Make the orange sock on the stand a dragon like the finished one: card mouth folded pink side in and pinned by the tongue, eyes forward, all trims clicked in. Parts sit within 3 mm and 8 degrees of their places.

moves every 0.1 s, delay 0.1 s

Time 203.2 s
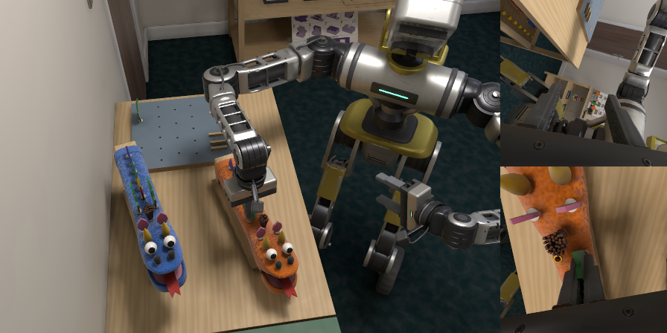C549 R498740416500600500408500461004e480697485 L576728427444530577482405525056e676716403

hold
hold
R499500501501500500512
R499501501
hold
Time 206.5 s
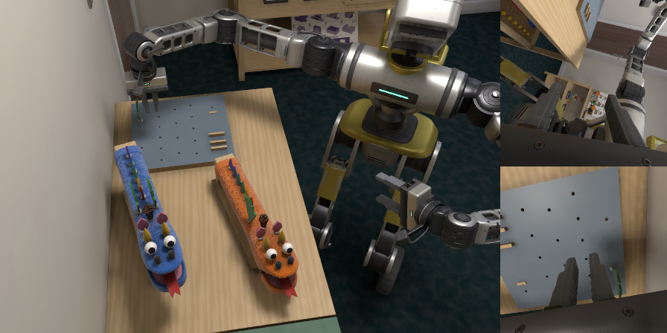C549 R426740511500600500402500480016e481700555 L576728427444531577483405525056e676716403

R468512539
R474510531500501501500
R481508523500501501500
R490504512
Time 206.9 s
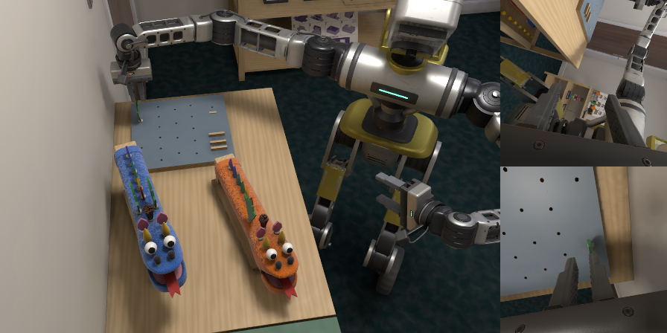C549 R413746528500600500401500483016e480699553 L576728427444531577482405525056e676716403

hold
hold
hold
R500512500
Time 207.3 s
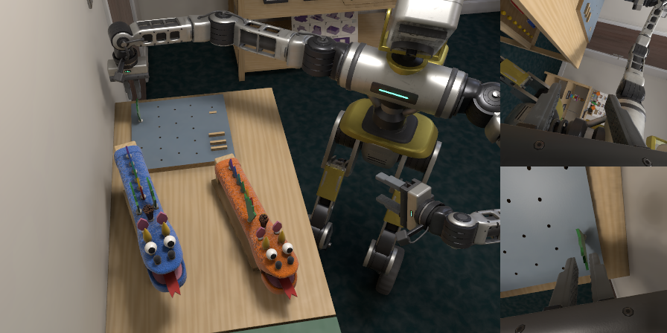C549 R411747531500600500401500483016e479699552 L576728427444531577482405525056e676716403

R501524499
R501532500
R500535500
R500530500
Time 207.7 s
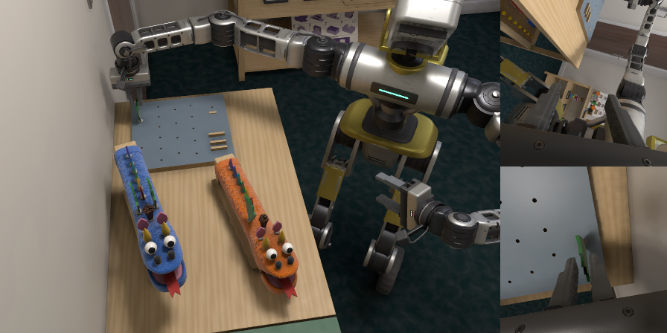C549 R411756531500600500401500483016e480700552 L576728427444531577482405525056e676716403

R500522500
R500511500
R500503500
hold
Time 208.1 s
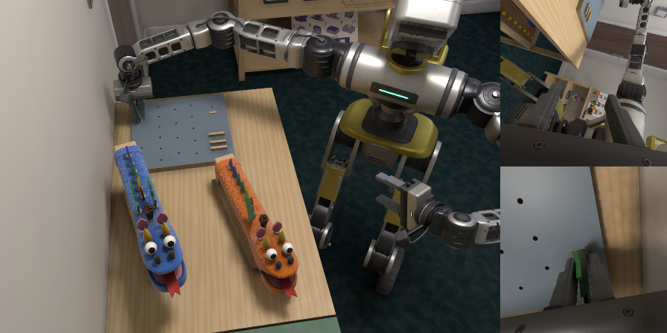C549 R411766531500600500401500484016e479700551 L576728427444531577482405525056e676716403

hold
R500500500500500500484
hold
hold
hold
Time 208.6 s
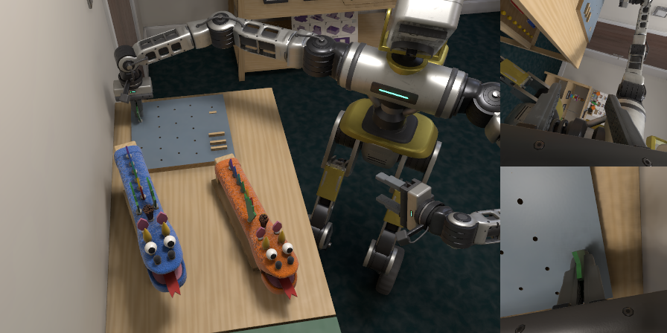C549 R411766531500600500401500483004e479700551 L576728427444531577483405525056e676716403

R500496500
R500488500
R506480494
R515476483500499500500
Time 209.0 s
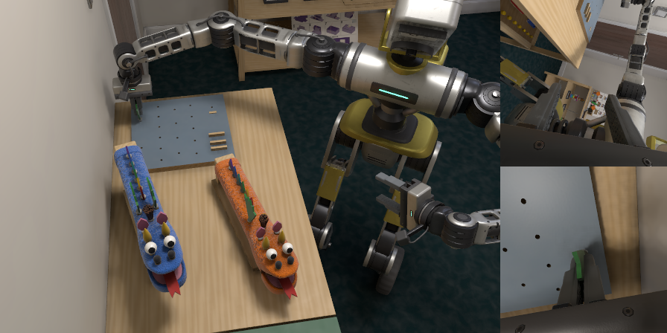C549 R411762531500600500401500483004e480700552 L576728427444531577482405525056e676716403

R524477473
R530480467500498499500
R533481463500498499500
R534482462500498500500
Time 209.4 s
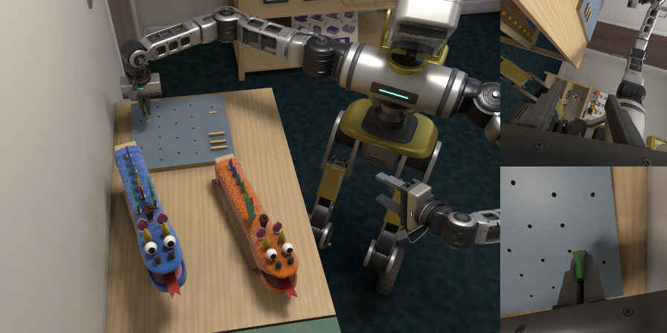C549 R422752518500600500402500481004e482699557 L576728427444531577483405525056e676716403

R535482462500498500500
R535483462500498499500
R534483461500497499500
R534483462500497499500
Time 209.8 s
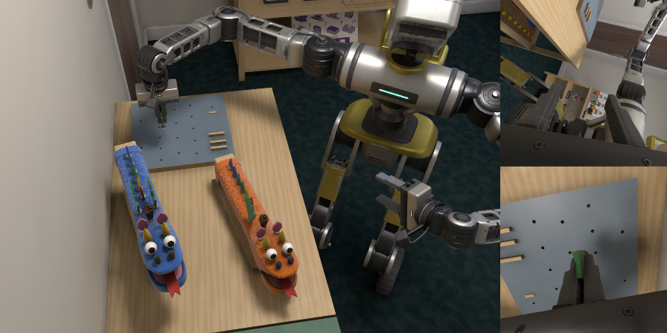C549 R437745501499600501402499478004e482699557 L576728427444531577483405525056e676716403

R534482462500497499500
R534482462
R534483462500498500500
R534483462500497500500
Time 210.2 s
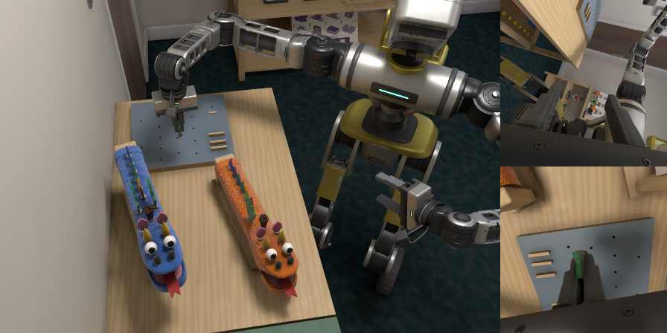C549 R451737484500600501403500475004e479698550 L576728427444531577482405525056e676716403

R534482462500497499500e490493471 Le501500500
R534482462499497499500
R533482462499497500500
R534484462500497500500
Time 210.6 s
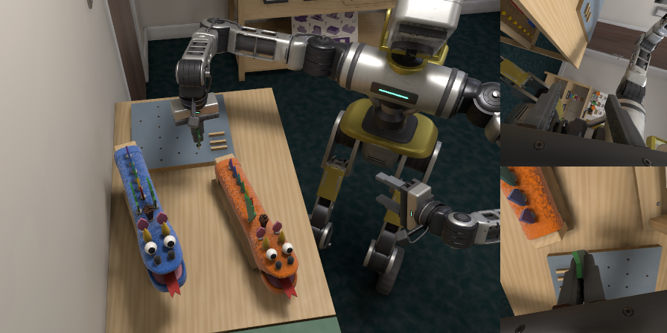C549 R466729467500600500405500470004e474696537 L576728427444531577482405525056e676716403

R534484461500497500500
R535486461
R535490461500498500500
R535494461500497499500
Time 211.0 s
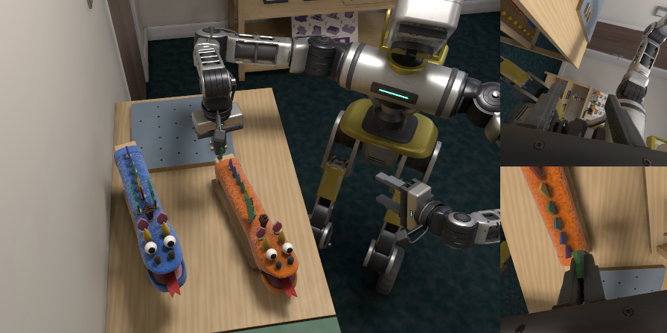C549 R481722450500600501406500467004e472692519 L576728427444531577482405525056e676716403

R536499460e508490457
R536503460499498500500e511485460
R535505460499498500500e514486460
R534508462499498500500
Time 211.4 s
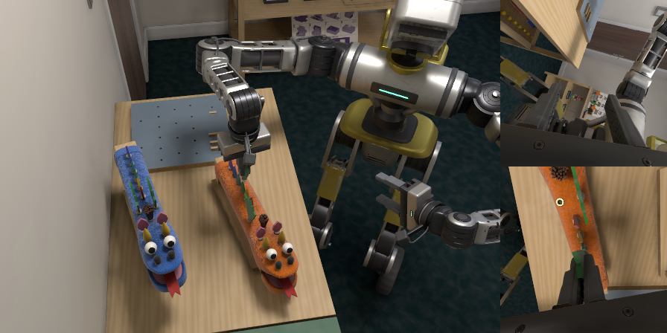C549 R497722432500600501407500463004e475687500 L576728427444531577483405525056e676716403

R528512469
R517517480500499500500
R508515491
R502508497
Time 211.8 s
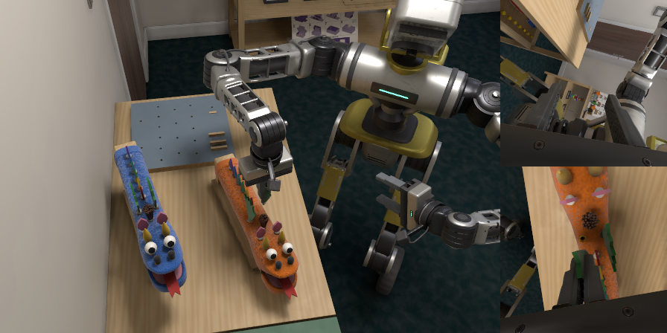C549 R507728420500600501408500461004e481686486 L576728427444531577482405525056e676716403

hold
hold
R500513500
R500526500
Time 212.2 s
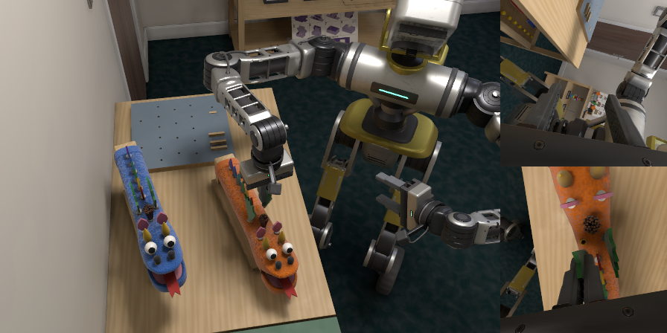C549 R507729420500600500408500461004e481687485 L576728427444531577483405525056e676716403

R500525500
R500518500499500500500
R500517500
R500517500
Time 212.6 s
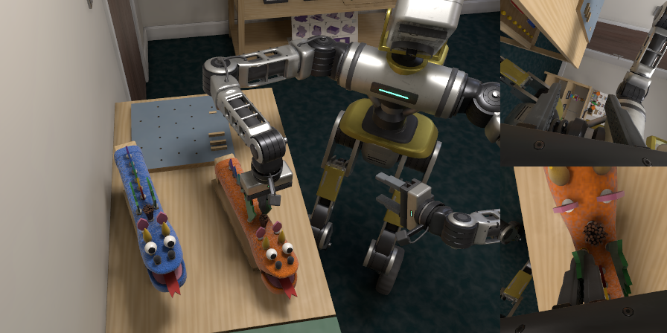C549 R507740420500600500408500461004e480691486 L576728427444531577483405525056e676716403

R500515500
R500513500
R500506500
R500499500
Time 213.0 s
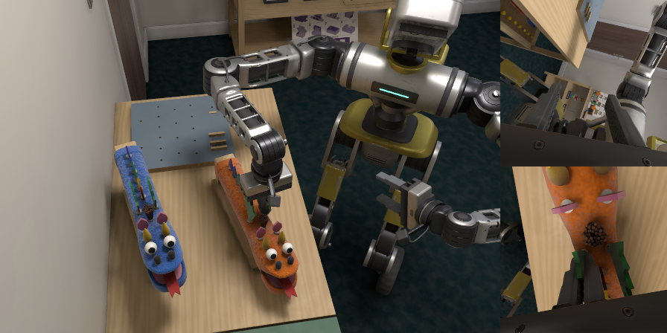C549 R507740420500600500408500461004e480692486 L576728428444531577483405525056e676716403

R500498500
hold
R500497500
hold
R500498500500500500526
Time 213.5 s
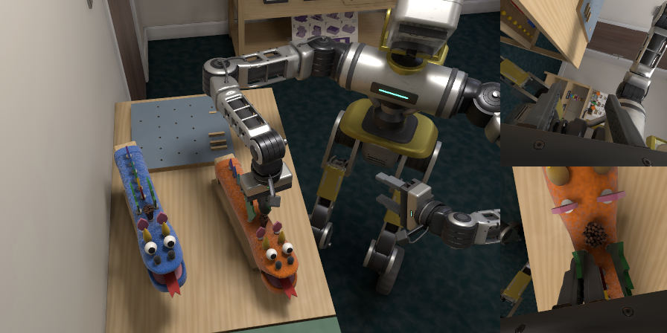C549 R507740420500600500408500461004e480692486 L576728427444531577482405525056e676716403

R500499500
R500502501
hold
R500498500
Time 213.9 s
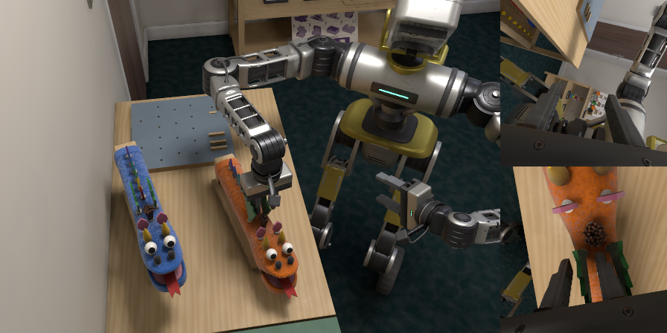C549 R507740420500600500408500461030e480692486 L576728427444531577483405525056e676716403

R500486500
R501473500
R502460499
R506453497
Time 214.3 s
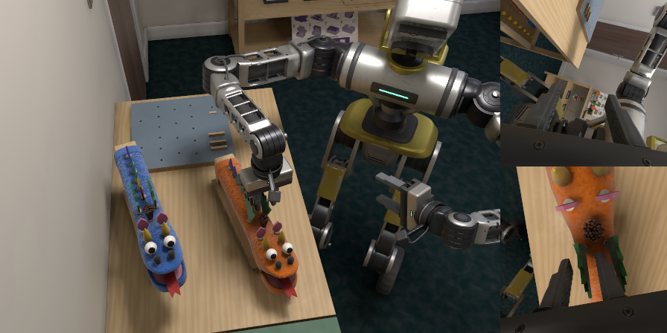C549 R507734420500600500408500461030e480690486 L576728427444531577482405525056e676716403

R521462492e514478485
R537476487
R547489489
R549497494
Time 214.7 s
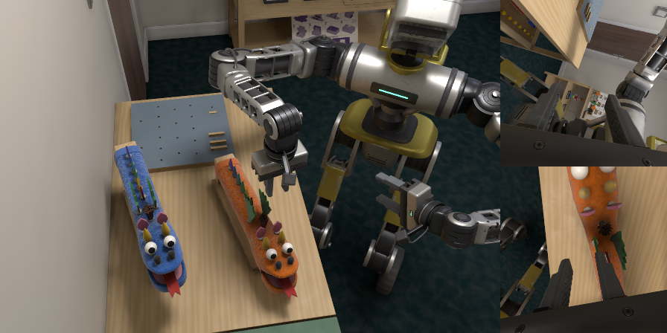C549 R516718416500600500408500461030e486681479 L576728427444531577482405525056e676716403

R541500498
R531500500
R517501500
hold
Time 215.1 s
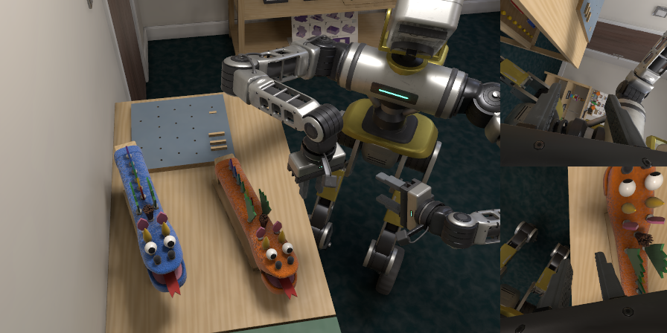C549 R534717414500600500408500462030e493679471 L576728427444531577483405525056e676716403

R500500500
hold
hold
hold
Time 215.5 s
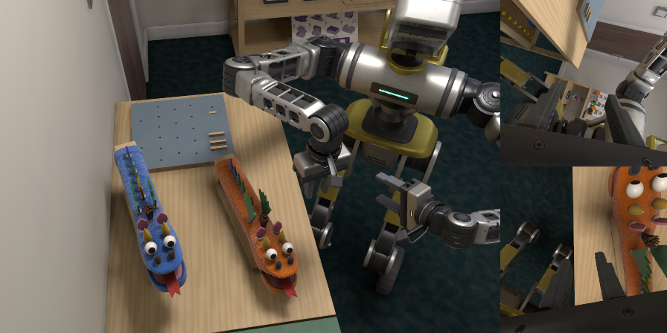C549 R536717414500600500408500462030e494679471 L576728427444531577483405525056e676716403

hold
hold
hold
hold
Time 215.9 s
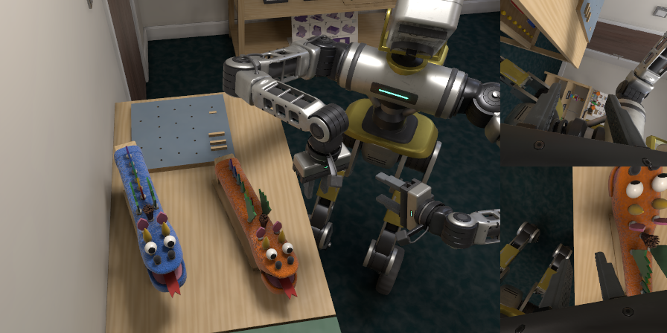C549 R536717414500600500408500461030e494679471 L576728427444531577483405525056e676716403

done
